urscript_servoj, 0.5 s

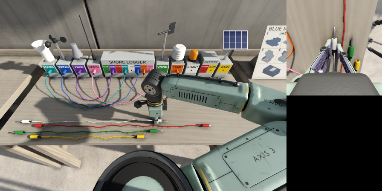R joints 77 103 -93 140 94 -83 156, 534 -62 20, 0 -10 -99, -100 5 0, 13. Torso joints 618. Base. Head 0 50. Camera 233 0 563, 64 0 -77, 0 -100 0
servoj([1.3396, 1.8041, -1.6297, 2.4484, 1.6334, -1.4474, 2.7171])
rq_move(227)
set_torso([0.618])
set_base([0.000, 0.000, 0.0000])
set_head([-0.0016, 0.8796])

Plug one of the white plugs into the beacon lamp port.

servoj([1.3779, 1.8458, -1.5101, 2.4369, 1.7397, -1.4862, 2.5723])
rq_move(255)
set_torso([0.620])
